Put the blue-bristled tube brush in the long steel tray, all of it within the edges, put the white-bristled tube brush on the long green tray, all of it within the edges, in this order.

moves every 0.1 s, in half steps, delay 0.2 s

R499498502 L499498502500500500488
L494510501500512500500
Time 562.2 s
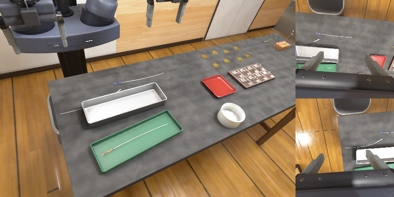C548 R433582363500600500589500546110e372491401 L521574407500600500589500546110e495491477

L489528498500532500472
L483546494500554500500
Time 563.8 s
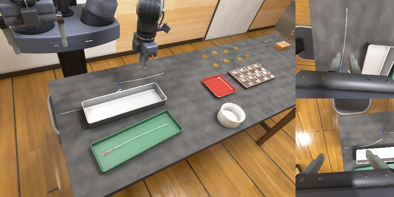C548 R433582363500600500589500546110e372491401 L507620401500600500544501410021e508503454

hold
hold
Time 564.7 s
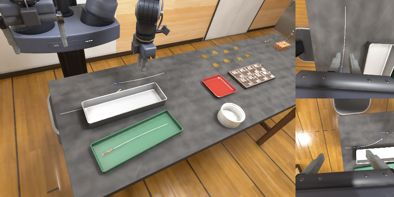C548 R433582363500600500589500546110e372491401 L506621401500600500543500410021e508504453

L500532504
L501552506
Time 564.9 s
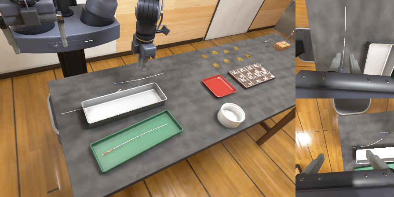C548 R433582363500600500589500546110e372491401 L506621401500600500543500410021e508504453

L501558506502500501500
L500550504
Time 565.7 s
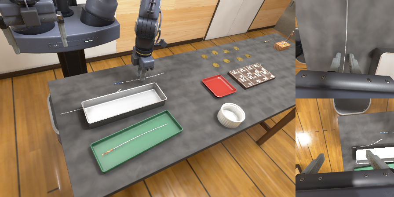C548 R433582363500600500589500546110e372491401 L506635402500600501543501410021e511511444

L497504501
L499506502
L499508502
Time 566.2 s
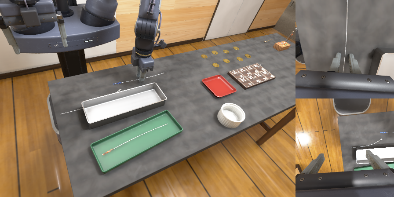C548 R433582363500600500589500546110e372491401 L506636402500600501543501410021e511511444

L500508500
L499498502
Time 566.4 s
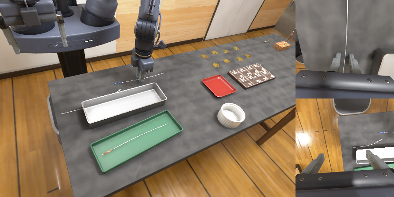C548 R433582363500600500589500546110e372491401 L506637402500600500543501410021e512512443

hold
hold
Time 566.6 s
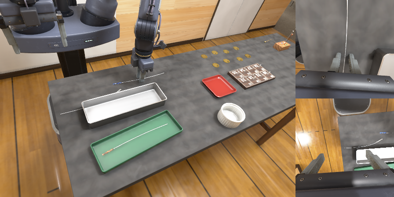C548 R433582364500600500589500546110e372491401 L506637402500600500543500410021e512512443

hold
hold
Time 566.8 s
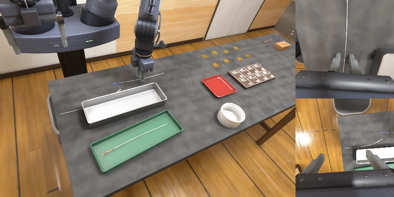C548 R433582363500600500589500546110e372491401 L506637402500600501543501410021e512512443

hold
L500498500500500500497
hold
L499500502
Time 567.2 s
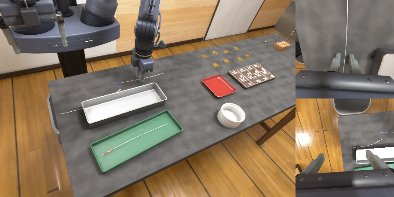C548 R433582363500600500589500546110e372491401 L506637402500600501543501410021e512512443

L499500502498500499497
hold
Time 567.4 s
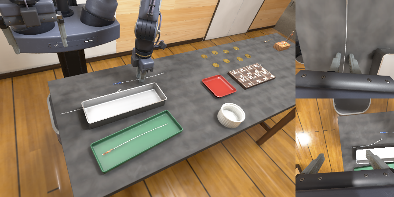C548 R433582363500600500589500546110e372491401 L506637402500600501543501410019e512512443

L499498502500500500497
L499498502
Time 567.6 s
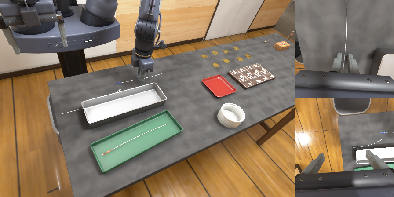C548 R433582363500600500589500546110e372491401 L506637402500600500543500410016e512512443

L499498502500500500497
hold
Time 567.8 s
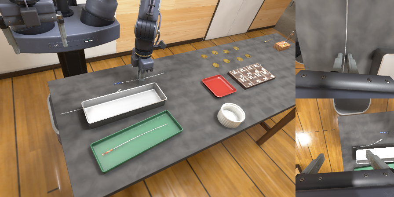C548 R433582363500600500589500546110e372491401 L506637402500600500543500410013e511512443

L499500502500500500497
hold
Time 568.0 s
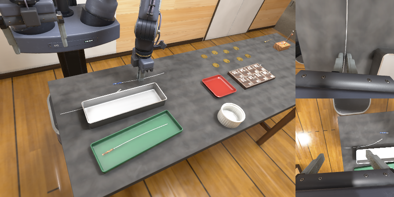C548 R433582363500600500589500546110e372491401 L506637402500600500543500410009e512512443

L499498502500500500497
L499492502
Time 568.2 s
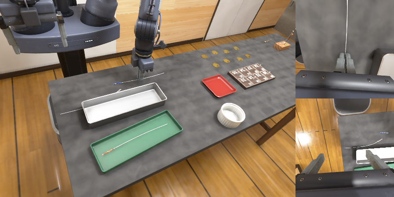C548 R433582363500600500589500546110e372491401 L506637402500600500543500410003e512512443

L499480502
L499462502
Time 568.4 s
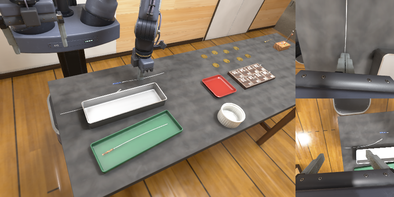C548 R433582363500600500589500546110e372491401 L506637402500600500543501410000e512512443

L499442502
L498430499
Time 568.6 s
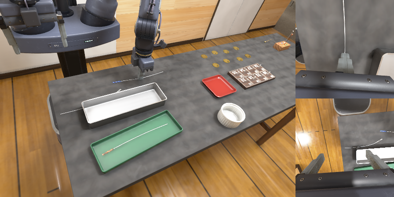C548 R433582363500600500589500546110e372491401 L506636402500600500543500410000e511511444

L495430492
L494442484
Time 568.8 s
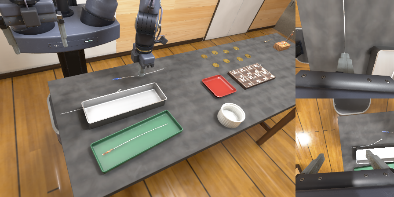C548 R433582363500600500589500546110e372491401 L506630402500600500543500410000e510508448

L491462477
L492482479
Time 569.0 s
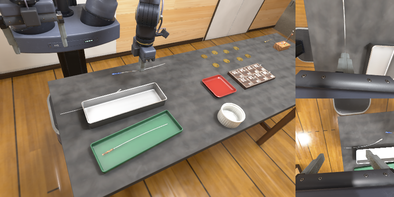C548 R433582363500600500589500546110e372491401 L506623401500600500543500410000e509504452

L494494487
hold
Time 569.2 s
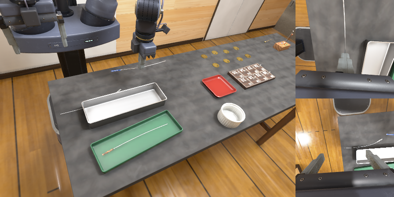C548 R433582363500600500589500546110e372491401 L506618399500600500543500410000e508503453

hold
L499498502
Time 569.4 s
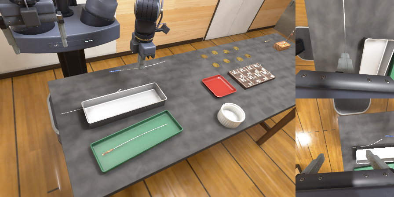C548 R433582363500600500589500546110e372491401 L505618397500600500543501410000e508504452

hold
L497498493
L491496477
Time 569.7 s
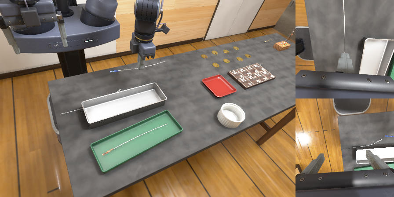C548 R433582363500600500589500546110e372491401 L505618397500600500543501410000e508504452

L483494452500502500500
L476492426
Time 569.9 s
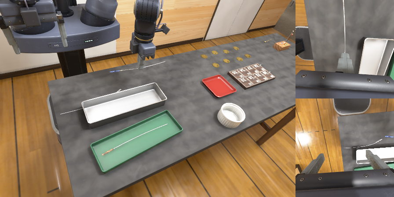C548 R433582363500600500589500546110e372491401 L505618396500600500543501410000e508504452

L469490407498504499500
L468490401498504499500
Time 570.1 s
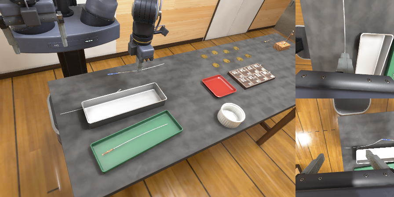C548 R433582363500600500589500546110e372491401 L503617390500600501542501409000e507505449

L466494398498504499500
L468506401500504500500
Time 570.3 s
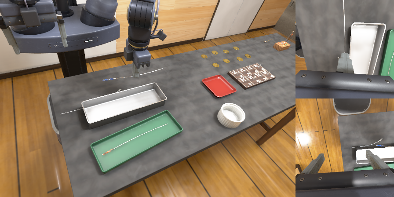C548 R433582363500600500589500546110e372491401 L500616380500600500541500409000e506508443

L475526420
L485554453
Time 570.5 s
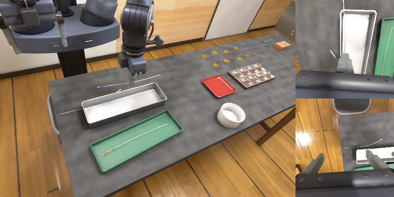C548 R433582363500600500589500546110e372491401 L497616370500600500540500408000e504511436

L495570485
L498570499
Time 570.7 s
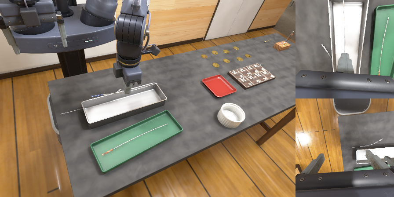C548 R433582363500600500589500546110e372491401 L494619362500600501539501408000e502517428

L501558503
L501542503
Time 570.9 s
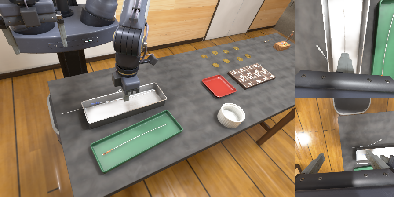C548 R433582363500600500589500546110e372491401 L494627361500600501539501408000e502521424

L501528503
L500512500
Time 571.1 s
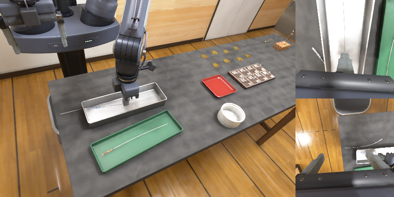C548 R433582363500600500589500546110e372491401 L494633361500600500539500408000e502525422

hold
L499498502
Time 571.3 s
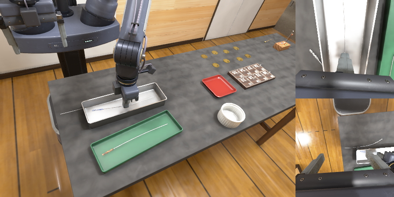C548 R433582363500600500589500546110e372491401 L494636361500600500539500408000e503527421

hold
hold
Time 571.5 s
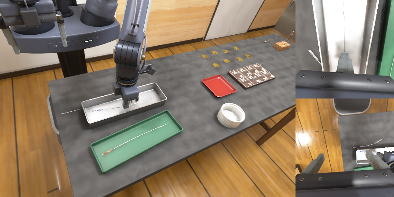C548 R433582363500600500589500546110e372491401 L494636361500600500539500408000e502527421

hold
hold
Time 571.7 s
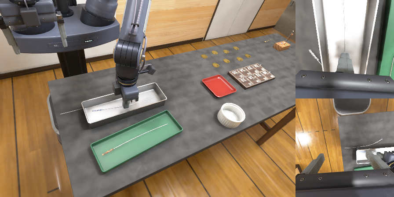C548 R433582363500600500589500546110e372491401 L494636361500600500539500408000e502527421

hold
hold
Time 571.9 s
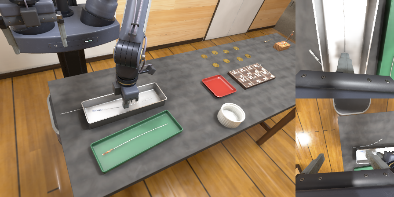C548 R433582363500600500589500546110e372491401 L494636361500600500539500408000e502527421

hold
L499498502498500499510
